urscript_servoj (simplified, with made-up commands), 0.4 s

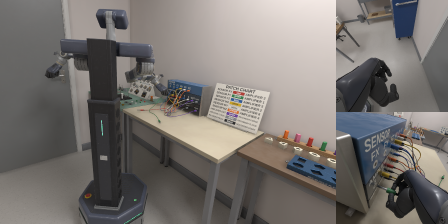R joints -29 71 81 52 -115 -83 126, 574 -341 110, 26 -32 -91, -72 -70 4, 1, tips 19 35 106, 18 58 107, 7 45 62, -10 43 55, -22 42 50. L joints 4 104 97 85 57 55 -100, 352 635 248, 34 28 -90, 85 -49 17, 11, tips 17 -28 107, 17 -66 107, 6 -43 74, -10 -41 66, -22 -39 59. Torso joints 609. Base. Camera -1150 -421 496, 95 3 -30, 5 -100 6
right: servoj([-0.5030, 1.2389, 1.4154, 0.9030, -2.0053, -1.4550, 2.2020])
right: rq_move(252)
right: set_thumb([0.019, 0.035, 0.106])
right: set_index([0.018, 0.058, 0.107])
right: set_middle([0.007, 0.045, 0.062])
right: set_ring([-0.010, 0.043, 0.055])
right: set_little([-0.022, 0.042, 0.050])
left: servoj([0.0675, 1.8067, 1.6910, 1.4763, 0.9907, 0.9533, -1.7406])
left: rq_move(225)
left: set_thumb([0.017, -0.028, 0.107])
left: set_index([0.017, -0.066, 0.107])
left: set_middle([0.006, -0.043, 0.074])
left: set_ring([-0.010, -0.041, 0.066])
left: set_little([-0.022, -0.039, 0.059])
set_torso([0.609])
set_base([0.000, 0.000, 0.0000])

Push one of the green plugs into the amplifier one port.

right: servoj([-0.4550, 1.2592, 1.4107, 0.8461, -2.0060, -1.4743, 2.1925])
right: rq_move(255)
right: set_thumb([0.019, 0.045, 0.102])
right: set_index([0.020, 0.049, 0.102])
right: set_ring([-0.010, 0.044, 0.055])
right: set_little([-0.021, 0.042, 0.051])
left: set_middle([0.006, -0.044, 0.075])
left: set_ring([-0.010, -0.041, 0.065])
set_base([0.000, 0.000, -0.0001])
